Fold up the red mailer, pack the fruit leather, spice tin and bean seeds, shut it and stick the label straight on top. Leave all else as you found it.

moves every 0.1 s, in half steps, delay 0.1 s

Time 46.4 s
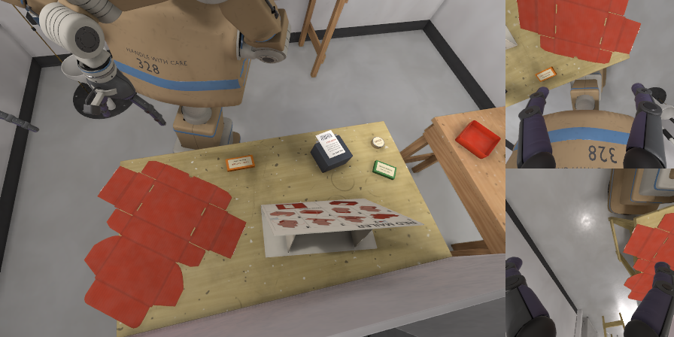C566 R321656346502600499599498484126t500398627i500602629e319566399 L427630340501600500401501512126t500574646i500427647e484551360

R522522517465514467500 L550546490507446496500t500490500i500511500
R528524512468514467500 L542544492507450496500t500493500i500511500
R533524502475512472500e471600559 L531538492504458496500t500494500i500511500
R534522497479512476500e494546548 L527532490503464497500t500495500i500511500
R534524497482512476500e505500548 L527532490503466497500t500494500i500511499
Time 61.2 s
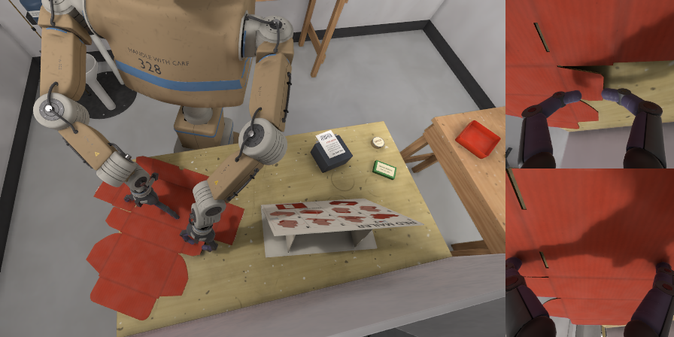C566 R413725302494598479595500470126t500398626i500603628e377634344 L460716270478593472593512466028t500525633i500481630e509619320

L455462517t500488495
L438464522t500488495
Ri500489508 L428474526t500490497
L423494531
L429512528t500500503
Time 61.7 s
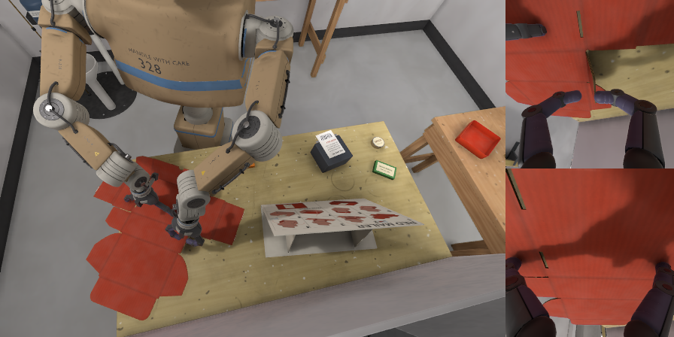C566 R413725302494598479595499470126t500398626i500603628e377634344 L449706272476593471593513465015t500513625i500481630e504613320

L436532526t500503504
L446546522t500506505
Rt500507505 L455550517t500506504
L467546512t500506503
L483528508t500505502
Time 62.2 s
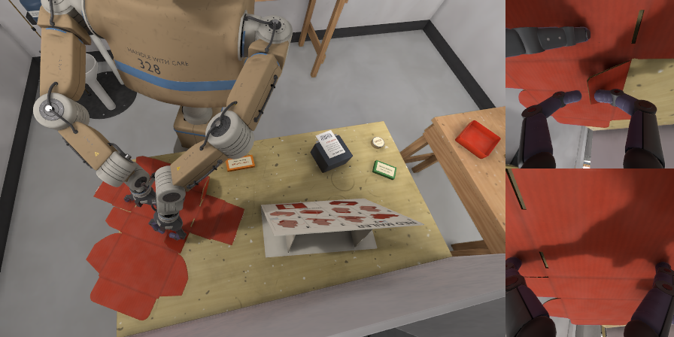C566 R413725302494598479595499470126t500398626i500603628e377634344 L433715278476593472593513465018t500515629i500481630e489622325

hold
Lt500502501
Ri500488508
hold
Lt500501500
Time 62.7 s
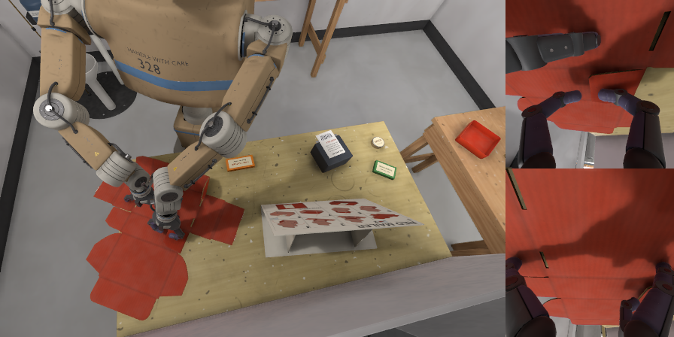C566 R413725302494598479595499470126t500398626i500603628e378634344 L431719279476593472593513465023t500520631i500481630e486626327

hold
L501500501t500500499
hold
hold
hold
L514476500t500495500i500505500
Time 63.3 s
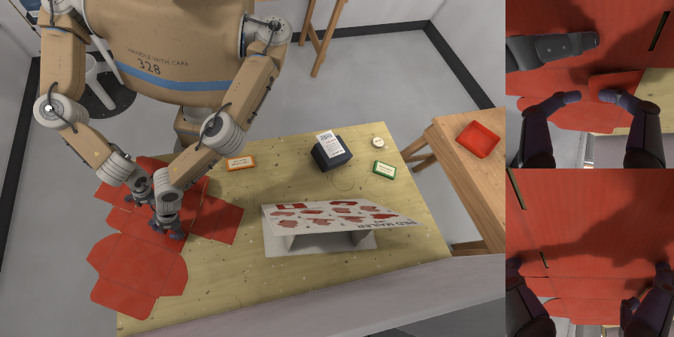C566 R413725302494598479595499470126t500398626i500602628e377634344 L431719278476593472593513465023t500520630i500481630e486626327

L531454495e543456475
L551450486501500499500e548452472
L561466485504498493500t500497500i500505500e537464483
L558486488509496483500t500497500i500505500
L544500493513496476500t500497500i500505500
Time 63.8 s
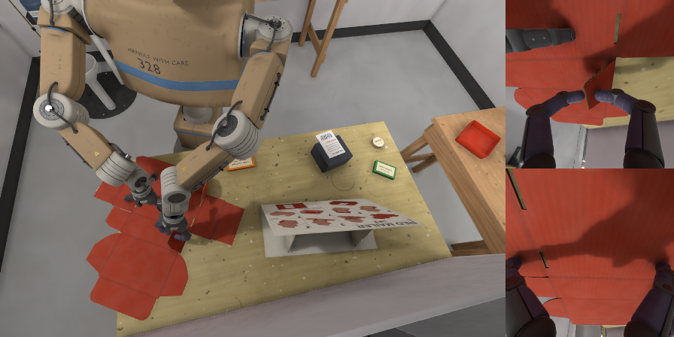C566 R413725302494598479595499470126t500398626i500602628e377634344 L441711276478594473593512466012t500515630i500486630e495617322

Ri500489508 L528502497513496479500t500496500i500505500
Rt500508506 L518500502509496486500t500496500i500505500
L508500503t500496500i500505500
L503500503t500496500i500504500
L501500504499500499500t500498498i500505497
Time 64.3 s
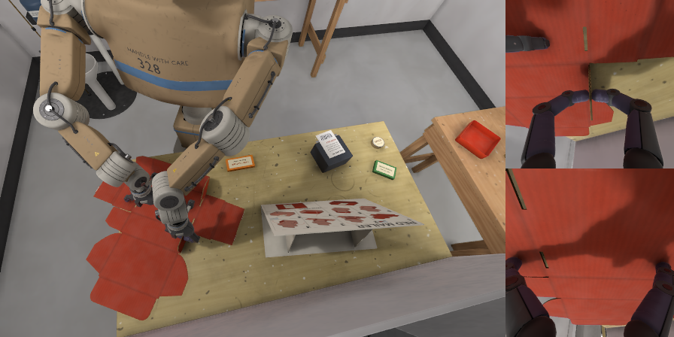C566 R413725302494598479595499470126t500398626i500603628e378634344 L449712275493598480595501470001t500510630i500493631e487618325

Lt500492494i500514490
L500500503t500487489i500522482
Lt500486489i500523482
Ri500488509 L503498506t500485489i500524482
L506496509501500499500
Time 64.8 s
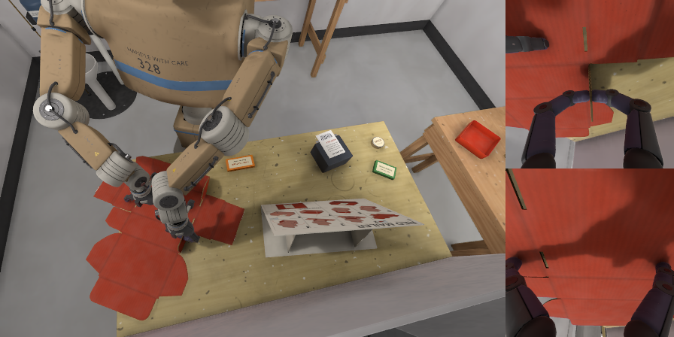C566 R413725302494598479595499470126t500398626i500603628e378634344 L449712275493598480595500469000t500508629i500494630e487619326

L508494520504500499500
L511492534506500497500i500524481e521494490
L517496548509500497500
Ri500487509 L519502557510500496500
L521516561511500494500
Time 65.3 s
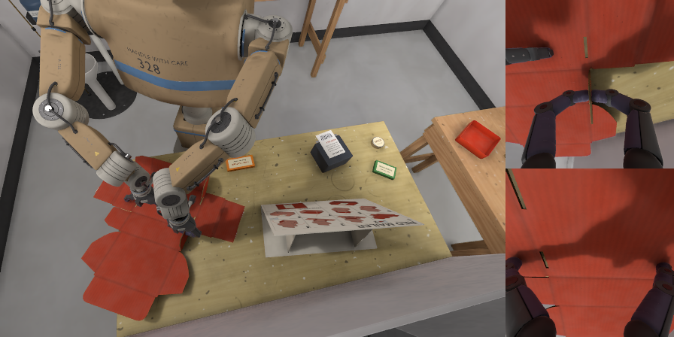C566 R413725302494598480596500472126t500398626i500603628e377634344 L451711280494598483595501470000t500508629i500494631e492616323

L518528561514502494500
Ri500487509 L517540554514502494500
L514546540510500496500
L508548526509500497500t500486491
L504542510504500499500
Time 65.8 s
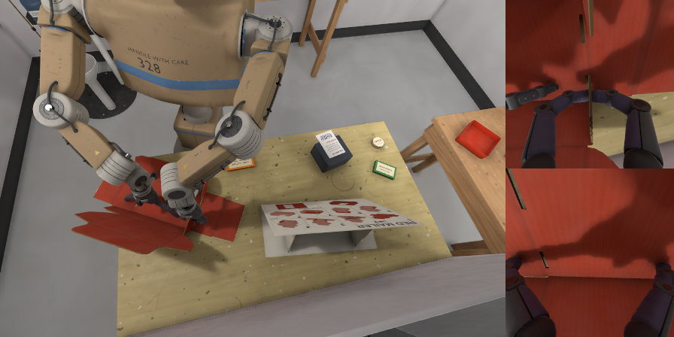C566 R413725303495598479596500472126t500398626i500603628e377634344 L455717293497600491595500470000t500508628i500493630e496619322

L503536503
Rt500508506 L501532499
R494524506501502499500 L501534499
L503534500i500524486
hold
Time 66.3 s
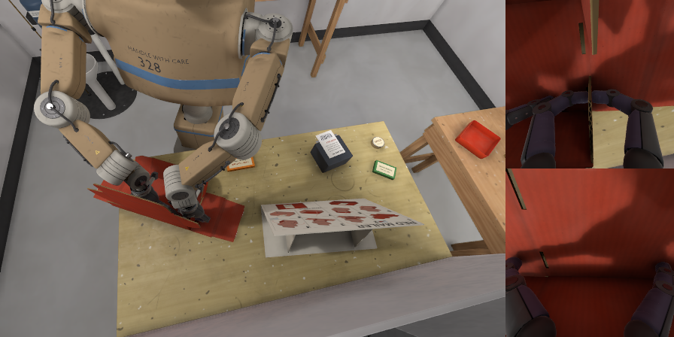C566 R413725302494598479596499472126t500398626i500603628e378634344 L455722294497600493595500469000t500509626i500493626e494623323

L503528500
hold
hold
R494514506
R493500507504504499500
R493478510507510499500t500508506i500487509
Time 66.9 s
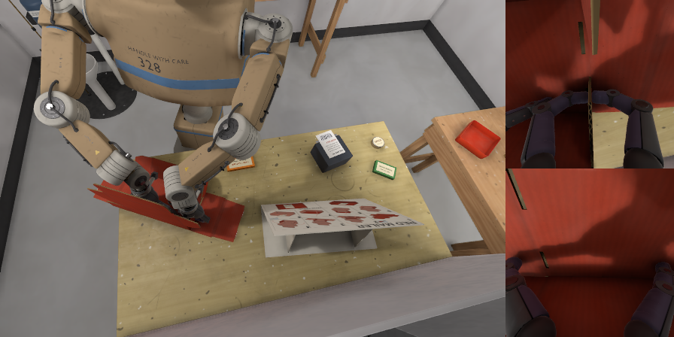C566 R413725303495598479596499472126t500399626i500602629e377634344 L455722294498600493595500469000t500509626i500493626e494623324

R490458513509516494500
R481456521513526487500t500499499i500495503e462476493
R471468534517536483500t500494496i500508495e448476495
R466482542520544480500t500493495i500511493e435480502
R461490546521548476500i500510493e424486508
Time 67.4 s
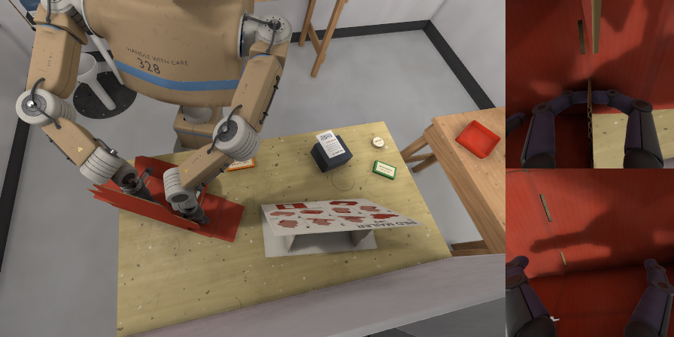C566 R409717307500599489589496455126t500403630i500592636e370630343 L455723294498600493595500469000t500509626i500493627e494624324

R460490545521550476500e418494516
R460492548524550476500t500499499e415504528
R461492546524548476500e419518538
R461492546523550475500e416520546
R461492546520548475500
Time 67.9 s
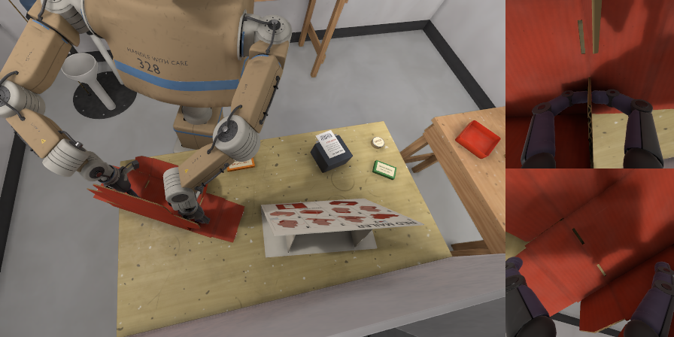C566 R399715319520598504558492419126t500399626i500602629e348630349 L455723293498600493595500470000t500509626i500493627e494624324

R461494544520546475500
R463496536517546472500
R467500529513544468500
R469504522509542463500
R470506518505542459500
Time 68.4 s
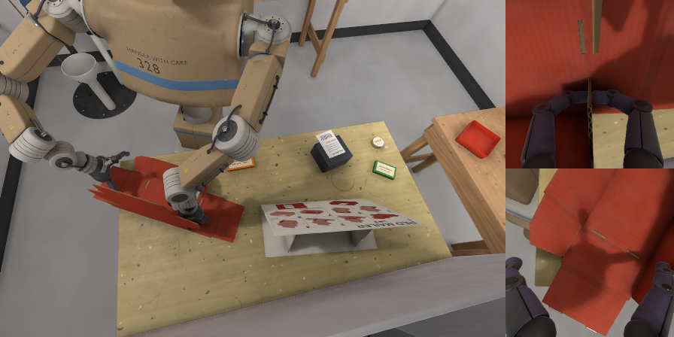C566 R390714330547588505517497401126t500399626i500602629e327635367 L455723293498600493595500470000t500509626i500493627e494624324

R472506514502540459500
R472510508499540459500
R476516490496532459500
R486524472495520460500
R509528463495508469500
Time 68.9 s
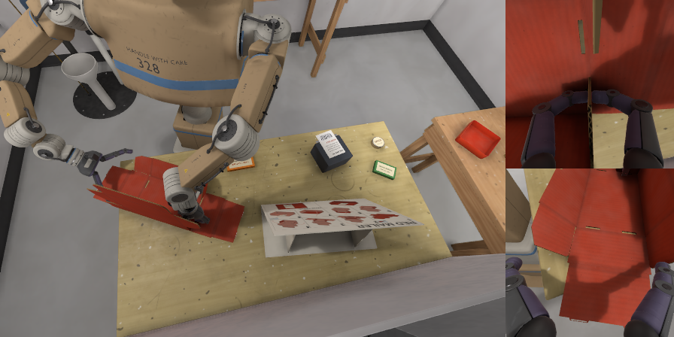C566 R383716331574565485481499402126t500399626i500602629e316641388 L455723293498600493595500470000t500509626i500493627e494624324

R530524471495500477500
R541514496497496486500
R542506520497496491500
R544502533499498496500
R549498530499502496500
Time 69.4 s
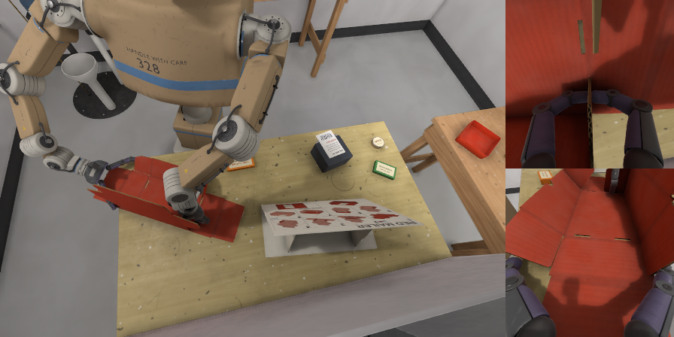C566 R388721327585549481479500402126t500399626i500603628e323649385 L455723293498600493595500470000t500509626i500493627e494624324

R549498510500504497500
R538498488499504499500i500499501
R529498463
R526498444500502500500
R532500441i500499501
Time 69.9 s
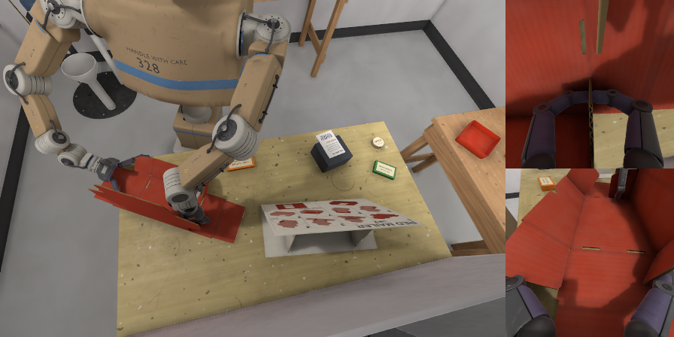C566 R397721328586547479477500403126t500398626i500603628e325653386 L455723293498600492595500470000t500509627i500494628e494624324

R537502455i500499501
R530500471
R521498482
R514498489
R507498496
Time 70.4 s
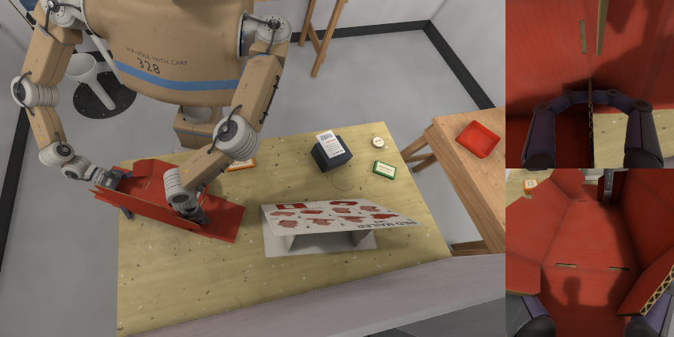C566 R404721317586546479476500403126t500398626i500602629e332655378 L455723293498600493595500470000t500509627i500494628e494624324

Ri500500499
hold
Rt500504503i500495504
Rt500515510i500480513
Rt500525515i500462519
R503496497499502501500t500529515i500459517
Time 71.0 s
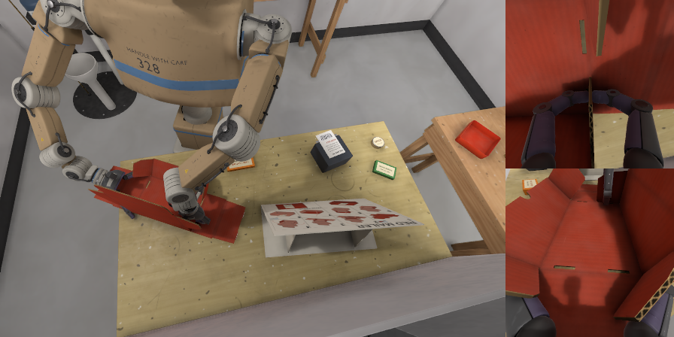C566 R405721317586547479476500403126t500401628i500593635e333655377 L455723293498600493595500470000t500509627i500494628e494624324

Rt500534516i500457513
R507498501500502500500t500537516i500455510
R507498501499502501500t500536515
Rt500535513i500460507
R508500500496504504500i500460507
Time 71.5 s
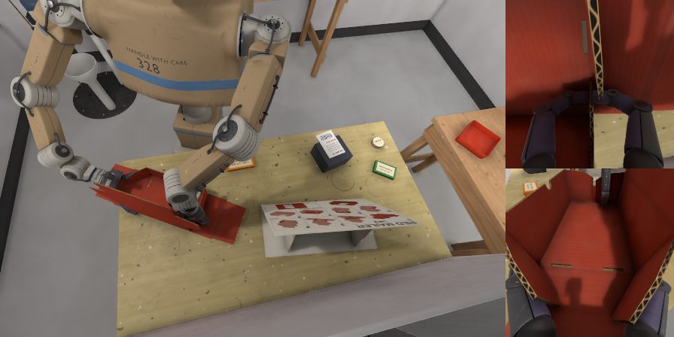C566 R404721317586546479475502403126t500412637i500579642e332654377 L455723293498600493595500469000t500509627i500494628e495623324

R507500499
hold
R506498497494506503500
hold
hold
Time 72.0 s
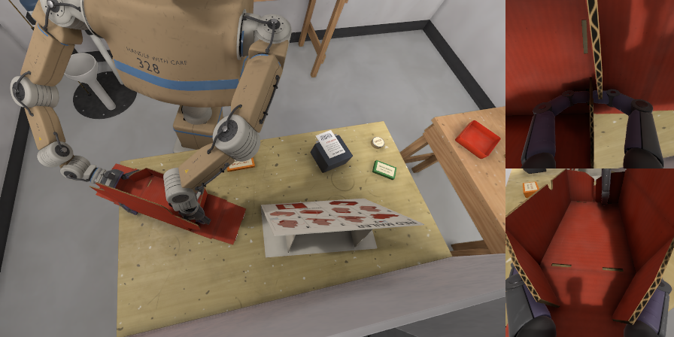C566 R404720317586547479475503403126t500412637i500579642e332654377 L455723293498600493595500469000t500509627i500494628e495623324

R506496494494506503500
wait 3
L500516508t500492496i500513493
Rt500534511i500461507 L500514508t500499500i500501500
L501510510t500502500i500498500
L503504511500500500500t500504501i500496501
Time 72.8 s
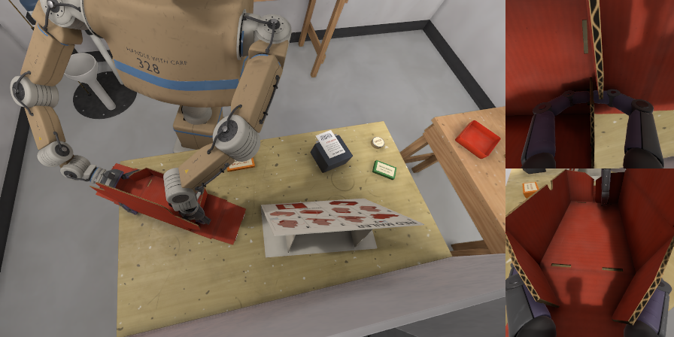C566 R404720317586547479474503403126t500412637i500578642e332654378 L455723293498600493595500469000t500510626i500494627e495624324

L504494510500502500500t500511502i500486502
L503482509t500523503i500472502
L504462507t500525503i500472502
R500500503 L506442506500500503500t500512501i500485501
L508424506t500501500i500497501
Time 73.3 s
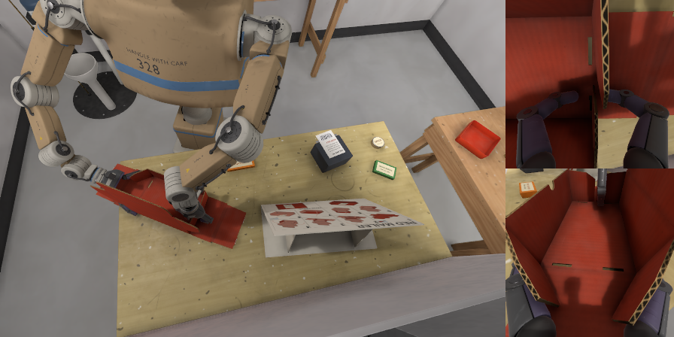C566 R404720316585547477473501404126t500413638i500580641e332655379 L456720294498600493595500469043t500531630i500472630e497621322

L513418507501500501500t500496500e527442490
R500500503499500501500 L522426520503494503500e538446490
R500500503499498501500 L538442536501488504500
R501500501497494503500 L560468556503480506500i500501500
R500500503497488503500 L574488567503476509500
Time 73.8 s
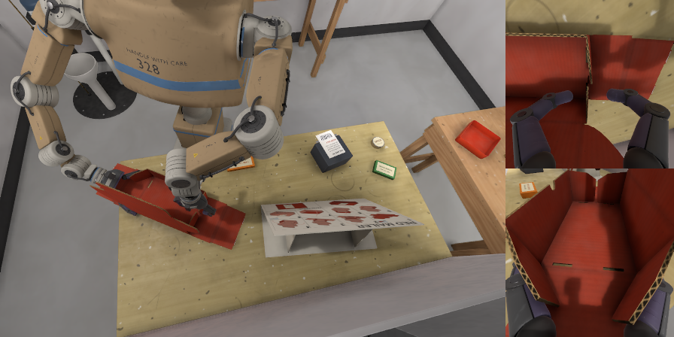C566 R404720316586546477473501404126t500414638i500580641e332655379 L460702298495600493596503472047t500532630i500468631e509608319

R499500504499484501500 L580504567503476509500
R497500503499482501500 L582518560501480510500
R497500503497482503500 L582536543500486511500
R497500503497482503500 L580548530501492513500
R497500503497482503500 L575554519500496514500
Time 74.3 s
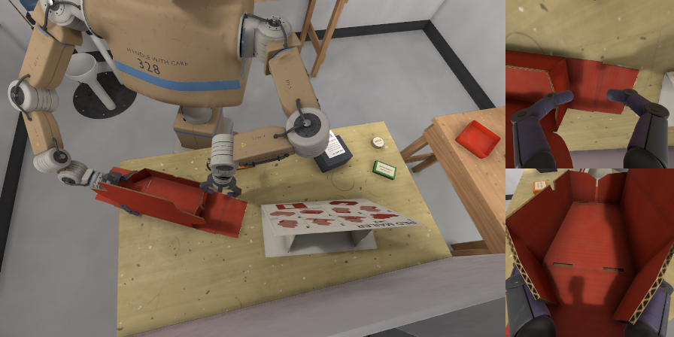C566 R404720317588546488486501401126t500414638i500580641e335652371 L481704313488599492599512491046t500532630i500469631e537612322

R497500503497484503500 L564552510498500513500e577528542
R497500503496488501500 L547538505497502508500e551518531
R494500503497492500500 L527522502
L511508503499500501500
hold
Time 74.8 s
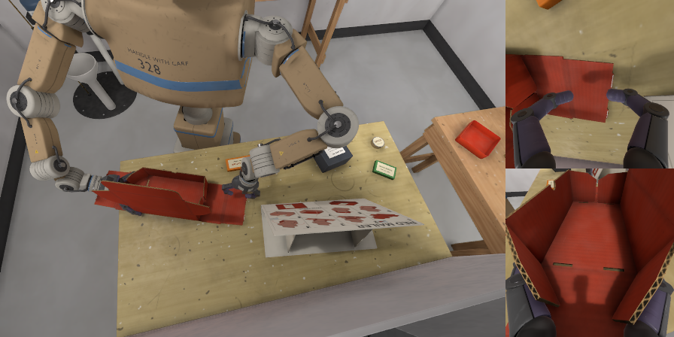C566 R404720317589546498497501400126t500414638i500581640e340649364 L495716315479597491598520491046t500532630i500469631e555619331

hold
hold
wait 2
L497498503
hold
L497496503
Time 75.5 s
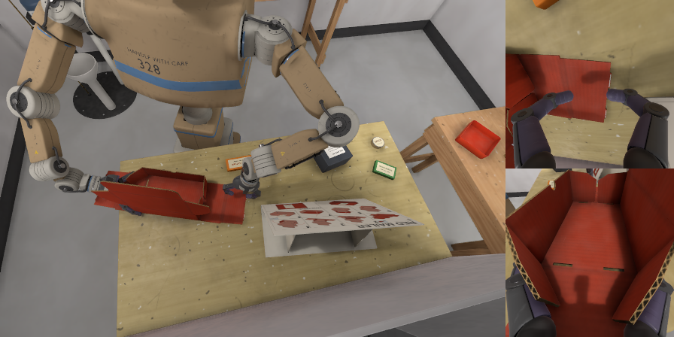C566 R404720317589546498497501400126t500414638i500581640e340649364 L495716315479597491597521492046t500532630i500469631e556619332

hold
hold
hold
L500502500
L501506496500502500500
L503512489500504500500
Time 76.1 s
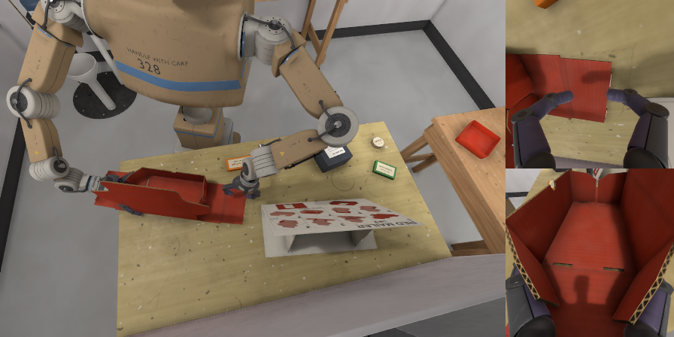C566 R404720317589546498497501400126t500414638i500581640e340649364 L495717315479597491597521492046t500532630i500469631e555619332

Rt500531510i500458508 L503518483500504500500
L503522477500506500500
L503524477500506500500
L494514486
L486504497
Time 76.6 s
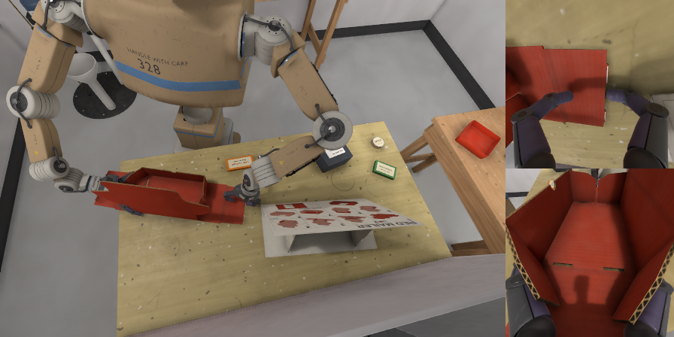C566 R404720317589546498497501400126t500414638i500581640e340649364 L496723310478597492597521487045t500531629i500469631e553622331

L480502500
L479500504
L482498504t500498502
L484496504
R503498503496498501500 L487490504t500495501
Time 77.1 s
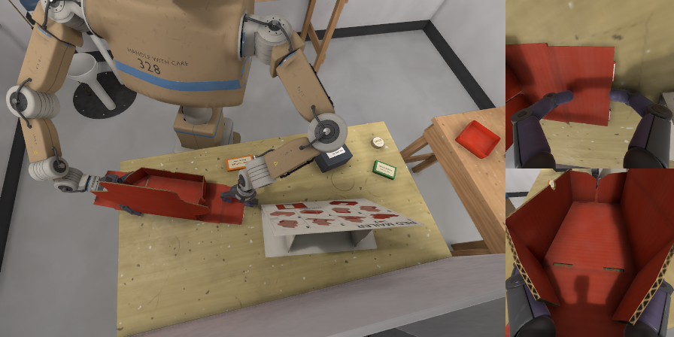C566 R403720317589546498497502400126t500414638i500581640e340649364 L493722310479598492597519487050t500536630i500469631e550622329

L487482504t500493501
L487476504t500491500
L486472503t500490498
Rt500530509i500457508 L483468503t500489497
L479464504t500487496
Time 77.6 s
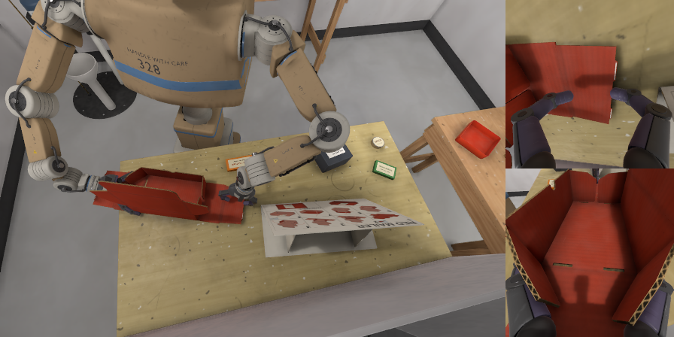C566 R403720317589547498497501400126t500414638i500581640e340649364 L492718310479597492597520487052t500538633i500469631e550620329

L475462505t500487495
L473466504500502503500t500486495
L473472504t500486495
L476480504t500487496
Lt500490499
